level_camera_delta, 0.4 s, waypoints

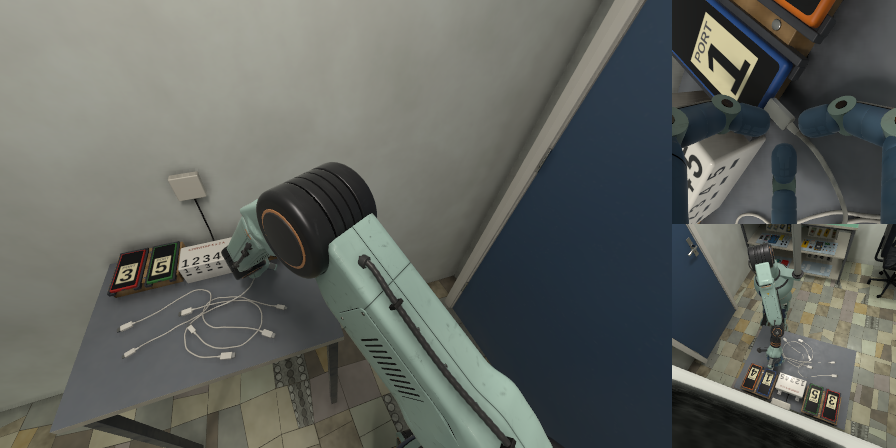R -249 658 503, -19 80 57, 25 60 -76, 22, tips 0 -19 132, 16 10 132, -16 10 132. Base. Camera 713, 0 70 71, 100 0 0

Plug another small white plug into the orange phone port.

R511462475498532499502t500499500i501500500m499500500
